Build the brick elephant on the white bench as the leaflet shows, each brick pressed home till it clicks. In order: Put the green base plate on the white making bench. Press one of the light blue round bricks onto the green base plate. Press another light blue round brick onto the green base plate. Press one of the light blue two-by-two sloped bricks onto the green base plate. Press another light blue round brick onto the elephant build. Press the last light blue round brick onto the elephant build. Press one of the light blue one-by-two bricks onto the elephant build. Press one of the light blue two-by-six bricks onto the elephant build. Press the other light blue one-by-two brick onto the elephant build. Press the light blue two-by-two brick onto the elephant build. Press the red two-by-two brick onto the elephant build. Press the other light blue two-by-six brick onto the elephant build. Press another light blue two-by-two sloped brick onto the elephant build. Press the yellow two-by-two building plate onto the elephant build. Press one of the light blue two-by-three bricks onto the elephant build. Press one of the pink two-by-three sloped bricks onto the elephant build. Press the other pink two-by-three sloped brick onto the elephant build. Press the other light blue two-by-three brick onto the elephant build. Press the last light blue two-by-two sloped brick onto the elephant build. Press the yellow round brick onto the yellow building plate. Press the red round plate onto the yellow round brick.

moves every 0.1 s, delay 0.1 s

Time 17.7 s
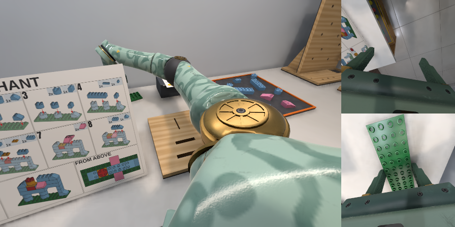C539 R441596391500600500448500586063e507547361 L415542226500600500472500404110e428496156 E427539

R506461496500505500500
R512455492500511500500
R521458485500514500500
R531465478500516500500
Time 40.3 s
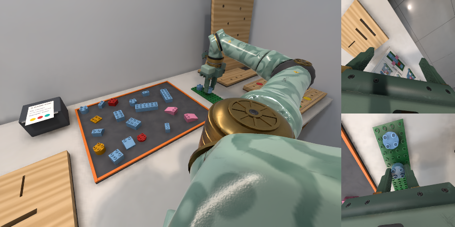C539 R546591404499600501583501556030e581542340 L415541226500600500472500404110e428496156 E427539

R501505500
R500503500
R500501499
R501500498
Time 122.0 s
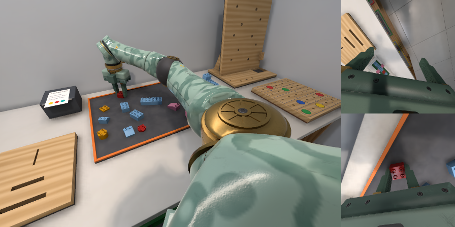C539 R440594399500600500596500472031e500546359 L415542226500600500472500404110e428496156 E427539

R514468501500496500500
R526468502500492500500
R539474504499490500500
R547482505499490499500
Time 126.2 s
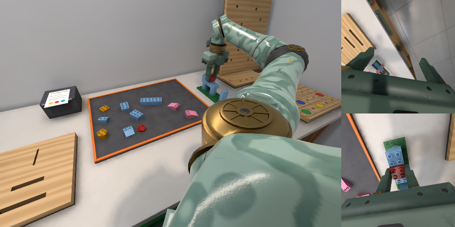C539 R548579412497600501590502544031e576535345 L415542226500600500472500404110e428496156 E427539

R501501498
R502500499
R502500501
R500501502
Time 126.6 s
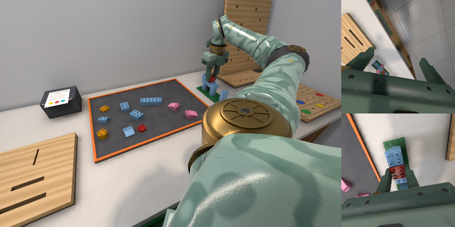C539 R548580412497600502590502544031e577535345 L415542226500600500472500404110e428496156 E427539

R498501501
hold
R499501499
R500502498
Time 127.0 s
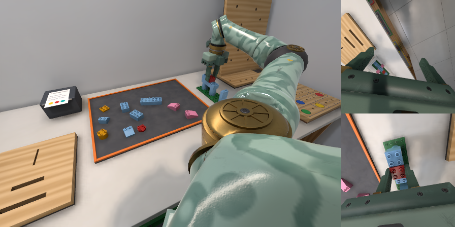C539 R548580413498600502590502544031e576535345 L415542226500600500472500404110e428496156 E427539

R501504499
R501507500
R501509500
R501508500
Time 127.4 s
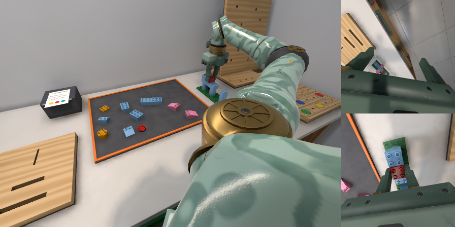C539 R548580413497600502590502545031e576535345 L415542226500600500472500404110e428496156 E427539

R501507500
R501504500
R501501500
hold
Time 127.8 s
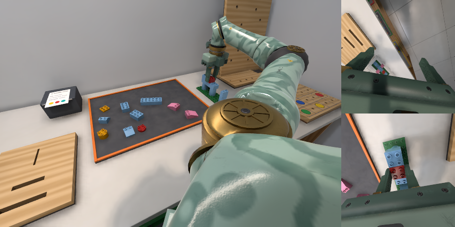C539 R548580413498600502590501545031e576535345 L415542226500600500472500404110e428496156 E427539

hold
hold
R501501500500500500527
hold
R500500500
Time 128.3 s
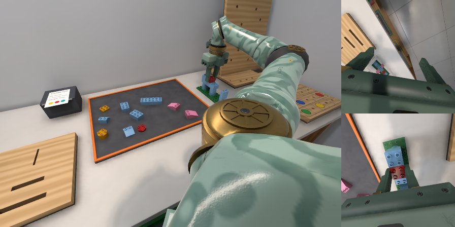C539 R548580412498600502590501545042e576535345 L415542226500600500472500404110e428496156 E427539

hold
R500497500
R500488500e498498502
R498477498500498500500
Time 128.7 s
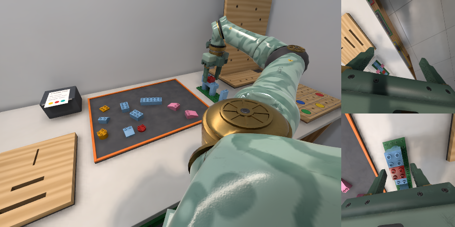C539 R548580412498600502590501545058e576535345 L415542226500600500472500404110e428496156 E427539

R487472494500490500500
R474473490499481500500
R462482486499478499500
R454494483500479499500e491499507
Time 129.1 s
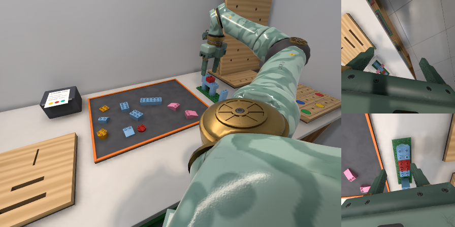C539 R542570410497600501582502557058e574530346 L415542226500600500472500404110e428496156 E427539

R452501482500480500500e489506510
R452504482499479500500
R452509482499479500500
R452513482500479500500
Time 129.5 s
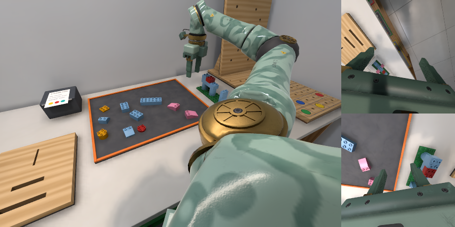C539 R522569402499600500559501580058e569530349 L414542226500600500472500404110e428496156 E427539

R453515482500480500500
R455516482500480500500
R454517483500479500500
R455518483499480500500
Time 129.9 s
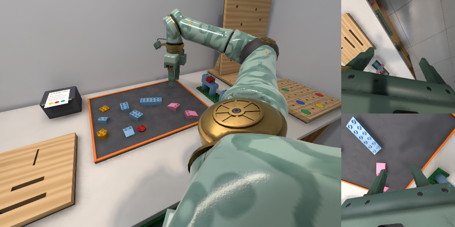C539 R501576394500600500531500595058e561533355 L415542226500600500472500404110e428496156 E427539

R457519484499481500500
R462518486500482500500
R471517489501485500500
R483514493501489501500
